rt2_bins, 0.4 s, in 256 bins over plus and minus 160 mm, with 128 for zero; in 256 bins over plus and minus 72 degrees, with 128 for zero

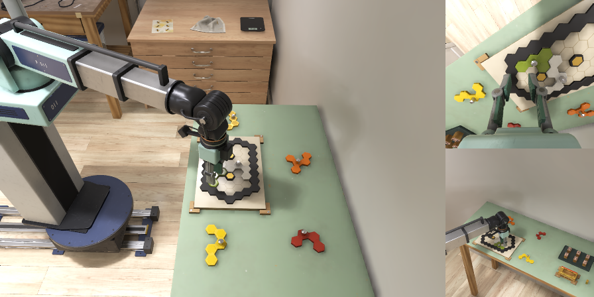R 714 -231 931, 0 0 -100, 32 95 0, 32. Base. Camera 826 -778 1606, -11 69 -72, 99 16 0

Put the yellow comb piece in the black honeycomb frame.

0 148 55 128 128 128 107 170 128 128 128
